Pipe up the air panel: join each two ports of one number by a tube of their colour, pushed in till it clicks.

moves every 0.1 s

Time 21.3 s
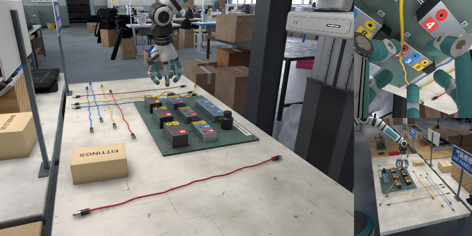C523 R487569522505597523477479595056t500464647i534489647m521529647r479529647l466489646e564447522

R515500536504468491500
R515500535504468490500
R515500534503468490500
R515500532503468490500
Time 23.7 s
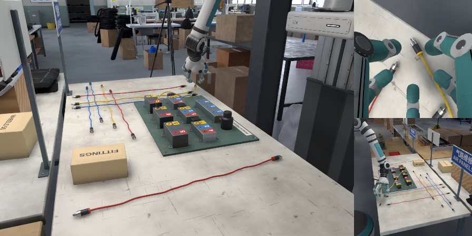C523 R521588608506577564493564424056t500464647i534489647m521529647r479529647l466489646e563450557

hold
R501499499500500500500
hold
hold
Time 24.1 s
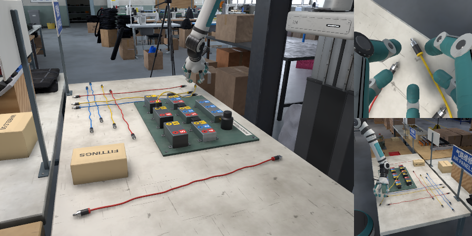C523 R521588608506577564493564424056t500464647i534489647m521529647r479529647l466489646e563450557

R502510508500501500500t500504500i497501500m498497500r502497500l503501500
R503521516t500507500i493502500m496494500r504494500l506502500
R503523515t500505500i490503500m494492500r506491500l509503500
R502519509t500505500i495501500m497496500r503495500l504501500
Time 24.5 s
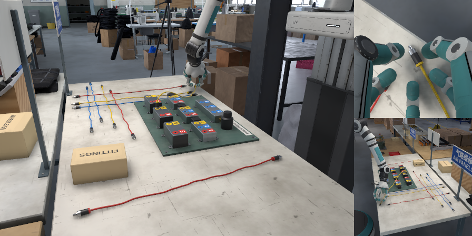C523 R521597613507577564493564424043t500470647i527491647m517523647r483523647l472491647e562457561

R502515504t500505500i495502500m497496500r503496500l505502500
R501511501t500505498i494502497m496495497r505494497l506502497
R501506499t500517491i476508487m485480487r515480486l523508487
R501503498t500502500i498500500m499499500r501499500l501500500
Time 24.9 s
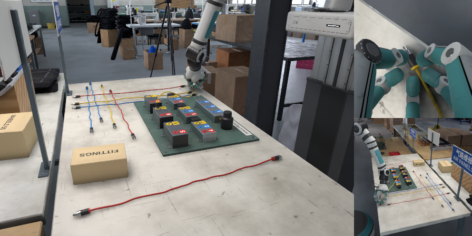C523 R522601614507577564493564424014t500482642i514496641m508512641r492511640l486495640e561462562

R500501498t500502503i501500504m501501504r499501504l499500504
R501501498t500500504i504499506m503503506r498503506l496499506
R501501498t500507502i495502503m498496503r503496503l505501503
R501502498t500508500i496501500m496495501r502499501l509503500
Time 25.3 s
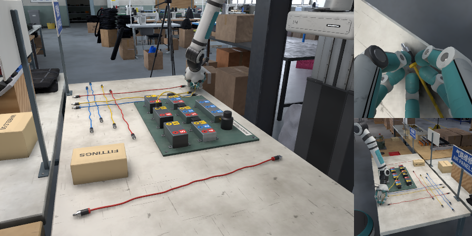C523 R521602613506577564493564424014t500484647i516495647m510511646r491511646l483495647e561462561

R501502498t500505500i495502500m498499501r503498501l505501500
R501501498t500504500i495502500m497498501r503499501l505502500
Rt500515491i478507486m487485487r514484487l521507486
Rt500528479i462512466m477471468r523471468l537513467
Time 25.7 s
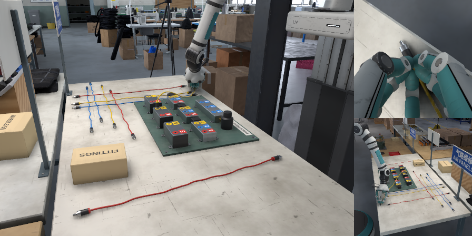C523 R521602612506577564493564424002t500491645i510497646m506507645r494507645l491497646e561463561

R502500500t500499501i499501500m499501501r501501501l501501500
Rt500498501i499501500m499501501r501501500l501501500
R501497500t500501500i494502497m497497498r504496498l506502497
R501495500t500500501i499501500m499501501r500501501l501501500
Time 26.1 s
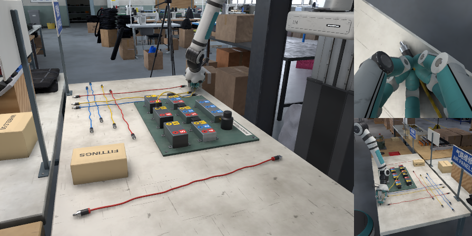C523 R521602612506577564493564424005t500490646i511496647m507508646r493508646l489496647e561462561

R501492500
R501490500r501500500
R501487500i498501499m498499499
R501483500r503499499
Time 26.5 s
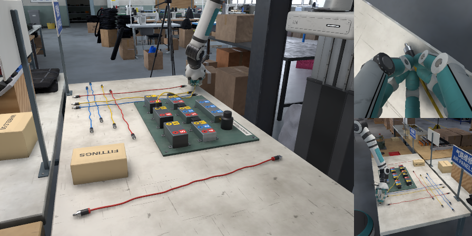C523 R521597612506577564493564424008t500489647i512496648m508510648r492510648l488496648e561459560

R501480500m497498498
R502480499r503498498
R501487499r503498498
R501495500m496498498
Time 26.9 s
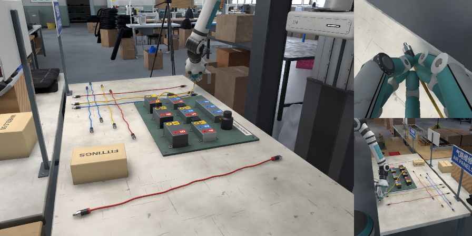C523 R521591612506577564493564424008t500489647i512496648m508510647r492509647l488496648e563452560

Rm496498498r504498498
Rm496497498
hold
Rm495497497r505498497
R501497499
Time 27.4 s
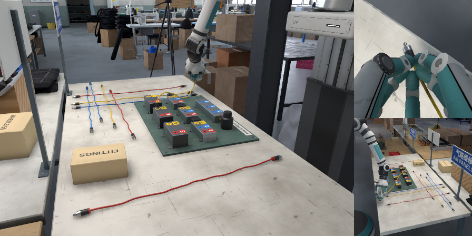C523 R521591612506577564493564424007t500489647i512496648m507509647r492509647l488496648e563452560

R501485500498499498500m495497497r505497497
R500470500496496496500
R500453499492493493500m495497497
R499443495488490490500r506497497
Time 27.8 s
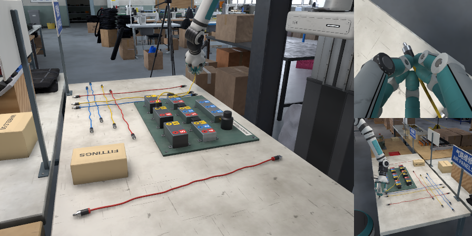C523 R521579612508580559501559420007t500489647i512496648m507509647r492509647l488496648e568442560

R492446482486487488500
R485457468484485487500
R478474455482483487500m494497497r506497497
R473489446481481487500r507497497
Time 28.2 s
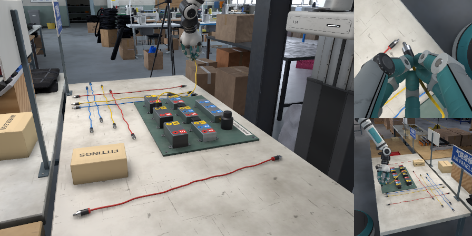C523 R515561599512590541530536412007t500489647i512496648m507509647r493509647l488496648e574429556

R472497443480480488500
R473499443478479489500m494496497
R473499443478479491500
R473500443478479492500
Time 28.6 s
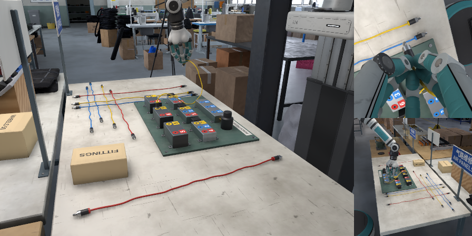C523 R503560573519597518561502420006t500489647i512496648m507509647r493509647l488496648e569435550

R473505444479480494500
R474513446480482496500m493496497
R481530458482484497500r507497497
R488545473484486498500m493496496
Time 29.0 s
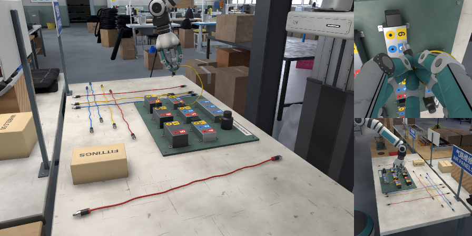C523 R493567550526597496579476444006t500489647i512496648m507509647r493508647l488496648e562450545

R494545487488490500500r508498497
R499535496492494500500
R502519500496497500500m493497496
Rr508498496
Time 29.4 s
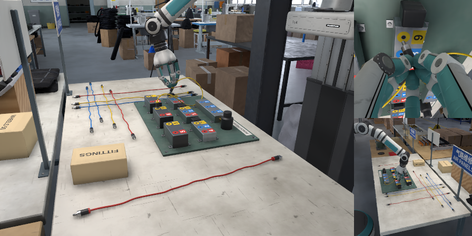C523 R491582546528595486584469456006t500489647i512496648m507509647r493508647l488496648e558464547

hold
hold
hold
hold
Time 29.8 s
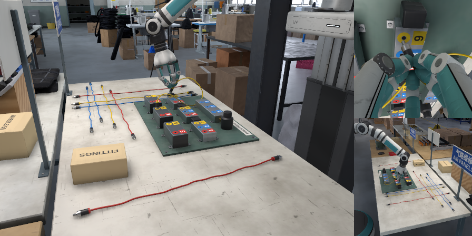C523 R491582546528595486584469456006t500489647i512496648m507509647r493508647l488496648e558464547

hold
Rm493497496
R501500500
R502502501
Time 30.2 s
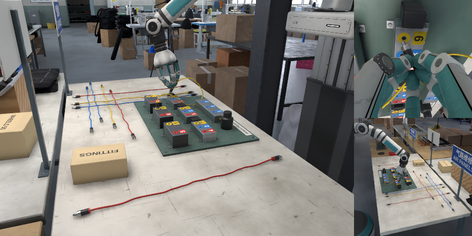C523 R491582546528595486584469456006t500489647i512496648m507509647r493508647l488496648e558464547

R503504501r508498497
R503504500m492497496
R503503499
R503502498
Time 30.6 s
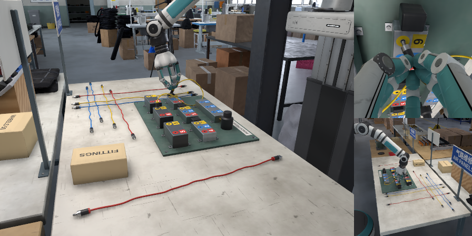C523 R492584546528595486584469456006t500489647i512496648m507509647r494508647l488496648e558465547

R502502497
R502502497
R502503498
R502503499
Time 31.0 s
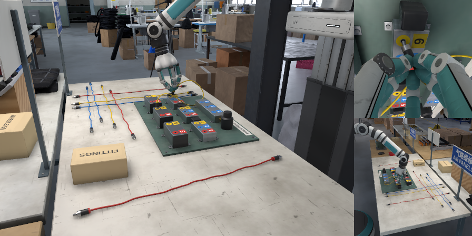C523 R493586545528595486584469456006t500489647i512496648m507509647r494509647l488496648e557466546

R500502500r508498496
R497500502m491496496r508498496
R496499504
R498500503
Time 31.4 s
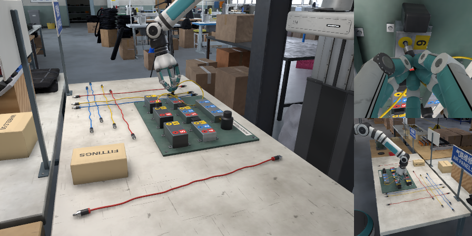C523 R491586546528595486584469456007t500489647i512496648m506510647r493510647l488496648e557467546

hold
hold
Rm492495495
Rm492494495r509496496
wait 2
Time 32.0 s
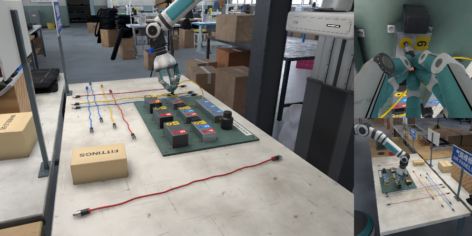C523 R491586546528595486584469456007t500489647i512496648m506509647r494510647l488496648e557468546

R500500502501500502500
R499500502501500504500m492494495r509496495
R499500503502500505500
R500500503503500505500r509495495
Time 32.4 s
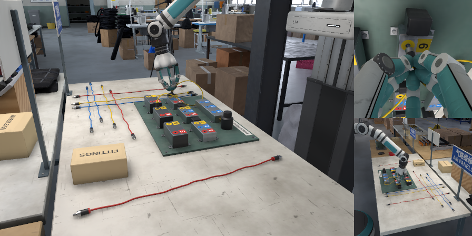C523 R490585547523597488586474456006t500489647i512496648m506509647r494509647l488496648e558465546

R499500503504500506500m492494495
R499501503504500507500
R499501503503500506500
R500502503503500505500
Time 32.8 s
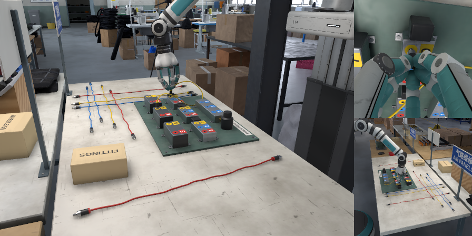C523 R489585548514599493588484455005t500489647i512496648m506508646r494508646l488496648e559459546

R501504502
R502507501
R503508500m493496497
R503509500t500501499r508498497
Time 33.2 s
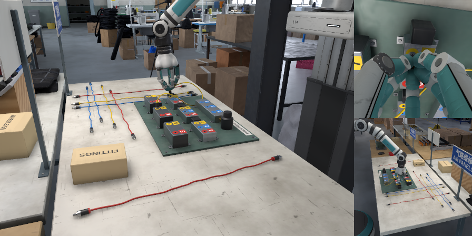C523 R489586548512599494588486455003t500489648i512495648m506506645r495506645l488496648e559458545

R504510500m493498498r507499498
R505512500
R505514500r507500499
R505516500t500502499m493500499r507501500
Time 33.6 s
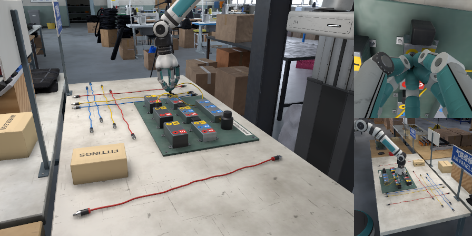C523 R489587548512599494588486455003t500488647i512495648m506506645r495506645l488495648e559459545

Rr507502500
Rm494501499r506502500
R503513500m494501499r506502500
Rt500502499m494501499r506502500
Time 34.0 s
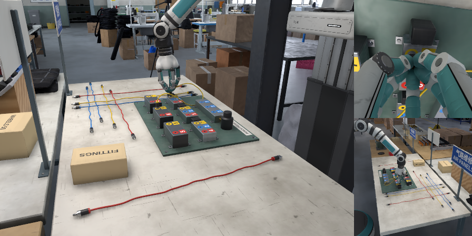C523 R489588547512599493588486455003t500489647i513496648m506507646r495507646l488496648e559459545

Rr506502500
R503512502m494502500r506503500
R502509502r505503500
R501504502t500502499
R501500502t500501499m494502499r505503500
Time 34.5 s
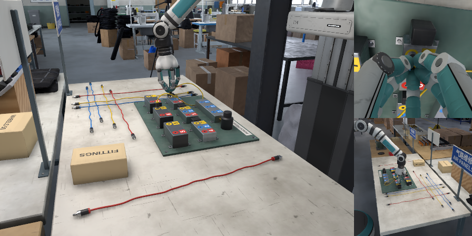C523 R489587548513599493588486455005t500489647i512496648m505509647r494509646l488496648e559459545

R500497501t500500499m495501499
R500496501t500496500i502499499m498504499r503504500l498499499
Rt500493500i505498499m500507498r500507499l495498499
R502498500t500490500i508497499m503510497r497510498l492497499
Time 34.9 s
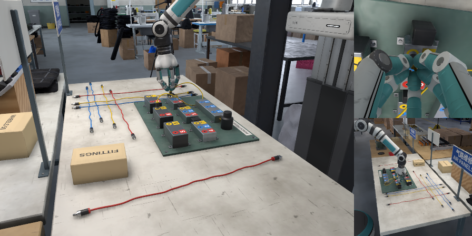C523 R489586548513599494588486455012t500486646i513496647m507512647r493513647l487496647e559459545

Rt500489500i510496500m505513497r494513498l489496500
Rt500489500i511496500m508515498r492516498l488496500
R502499500t500489500i512496500m511516499r489516499l488496500
Rt500489500i512496500m512516500r490508501l488496500
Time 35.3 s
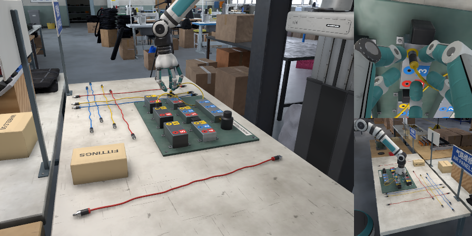C523 R489586548513599494588486455044t500472646i525492646m515527644r485528644l474492646e559458545

Rt500492500i509497500m507505502r493502502
Rm503499503r497498502
R501499500m500495502
R501496500m499496501
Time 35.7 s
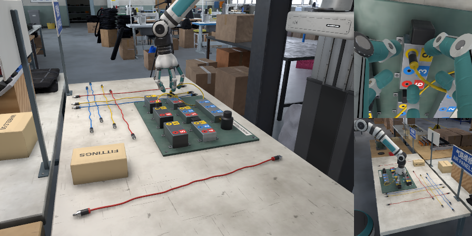C523 R489586548513599494588486455058t500464646i534489646m522531646r479530647l466489646e559458545

R501492500
R501480500
R501465500
R501457500
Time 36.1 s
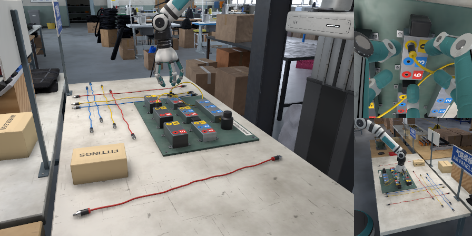C523 R489577548512599494588486455056t500464646i534489646m521529646r479529647l466489646e561452545

R502459500
R501473500
R501489500
hold
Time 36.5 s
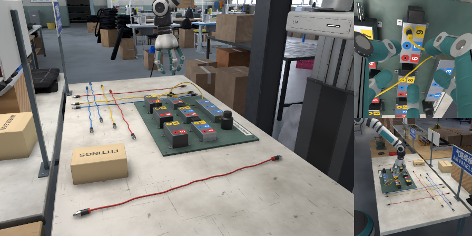C523 R489566548513599494588486455056t500464646i534489646m521529646r479529647l466489646e564444545

hold
B501500500
R501499500 B505499500
B512497500
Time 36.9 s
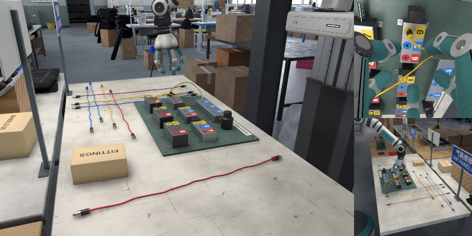C523 R489566548513599494588486455056t500464646i534489646m521529646r479529647l466489646e563444545

B520495500
B527493500
B533492500
B538491500
